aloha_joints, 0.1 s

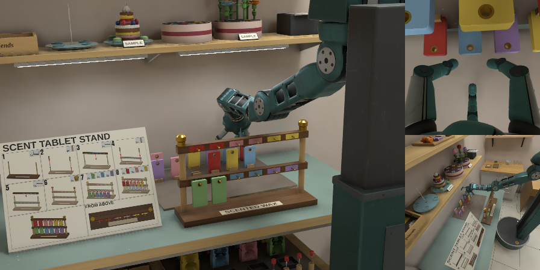R joints -7 55 35 -39 -70 -28, 802 12 130, 81 1 -59, 31 85 43, 64, tips 0 -40 153, 35 20 153, -35 20 152. Torso joints 643. Base. Camera -935 697 667, 91 -31 -28, -33 -94 -3
[-0.127, 0.958, 0.620, -0.682, -1.220, -0.486, 0.43, 0.000, -0.040, 0.153, 0.035, 0.020, 0.153, -0.035, 0.020, 0.152, 0.643, 0.000, 0.000, 0.000]

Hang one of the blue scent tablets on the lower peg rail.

[-0.110, 0.947, 0.603, -0.696, -1.147, -0.542, 0.43, 0.000, -0.041, 0.153, 0.035, 0.020, 0.153, -0.035, 0.020, 0.153, 0.643, 0.000, 0.000, 0.000]
